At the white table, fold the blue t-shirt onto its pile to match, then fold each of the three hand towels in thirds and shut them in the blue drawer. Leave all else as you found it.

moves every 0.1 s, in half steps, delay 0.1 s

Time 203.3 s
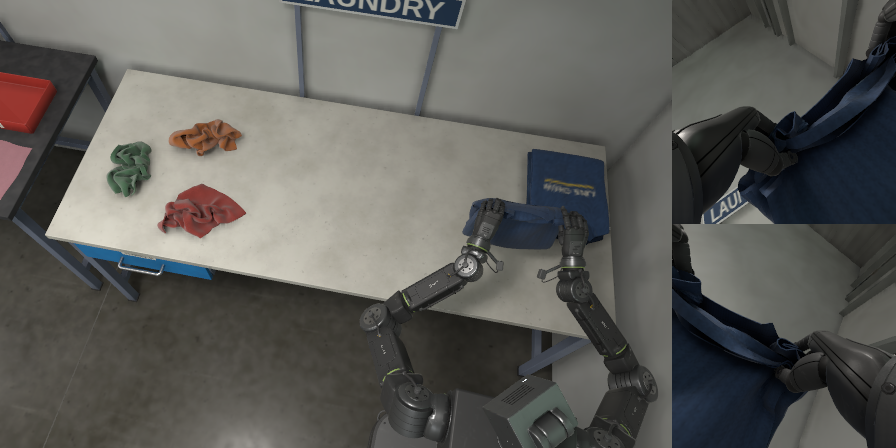C563 R661813418502531595501405531000t519546599i517570608m501543607r489556603l477558592e700846310 L618812428541530586487595473002t515468604i518453606m504453605r489458603l477459592e535853354

B557500487
B559500487
B560500486
B560500486
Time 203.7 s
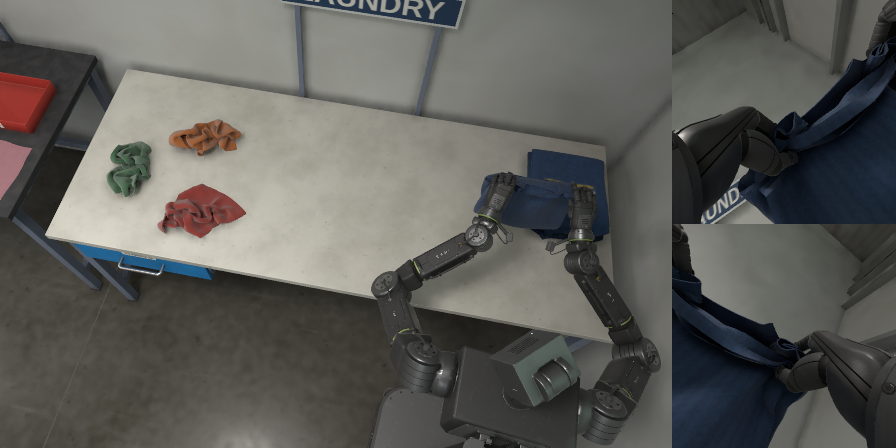C563 R673813438506531595502405531000t519546599i517570608m501543607r489556603l477558592e708846328 L630812450544530585486595473002t515468604i518453606m504453605r489458603l477459592e545853379

B559500486
B558500487
B556500487
B553500488
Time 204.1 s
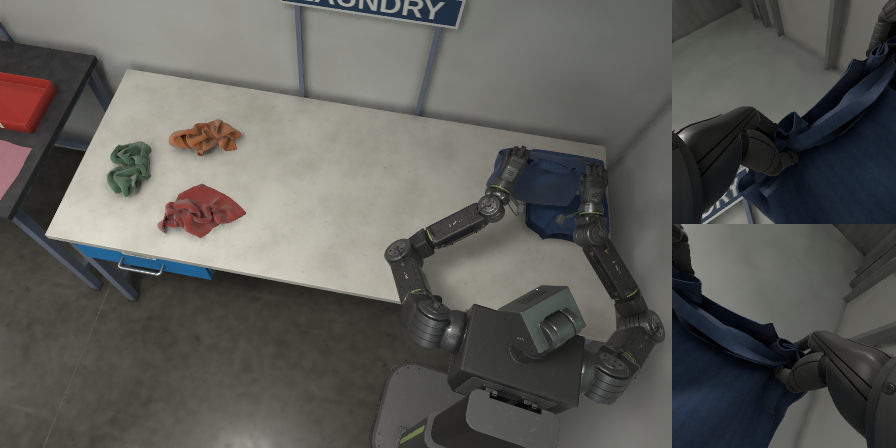C563 R688813461510531594503405531000t519546599i517570608m501544607r489556603l477558592e718846352 L646812475548530582485595474002t515468604i518453606m504453605r489458603l477459592e558853410

B550500488
B546500489
B542500490
B537500492
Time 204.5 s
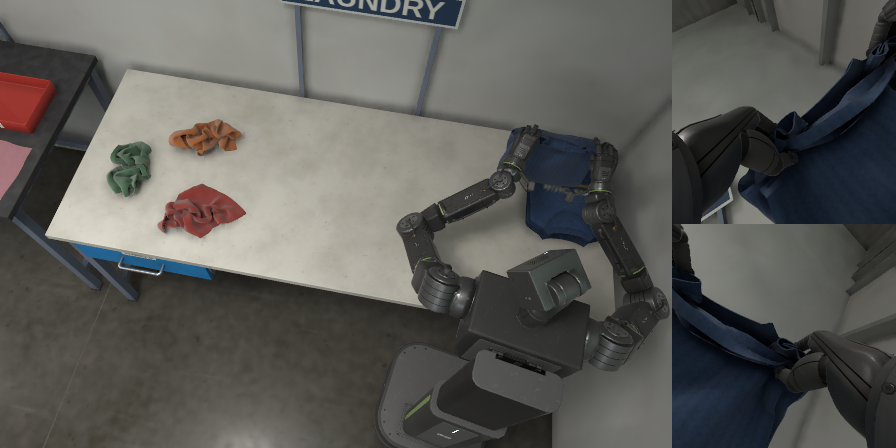C563 R698813476513531594504405531000t519546599i517570608m501544607r489556603l477558592e724846364 L657813491550530581484595474002t515468604i518453606m504453605r489458603l477459592e566853426

B532500493
B526500494
B520500495
B514500497
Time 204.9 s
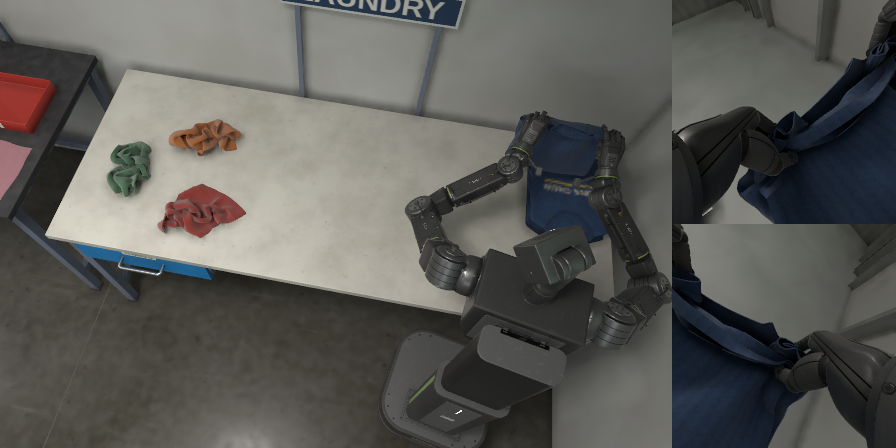C563 R706813487515531594505405531000t519546599i517570608m501544607r489556603l477558592e730846374 L665813503552530580483595475002t515468604i518453606m504453605r489458603l477459592e573853440

B508500498
hold
hold
hold
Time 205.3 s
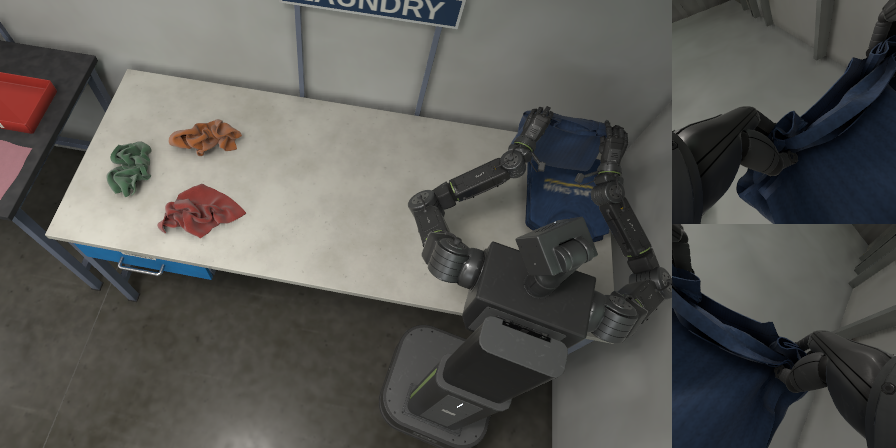C563 R709813490516531594505405531000t519546599i517570608m501544607r489556603l477558592e732846377 L668812506553530579483595475002t515468604i518453606m504453605r489458603l477459592e575853444

hold
hold
hold
hold
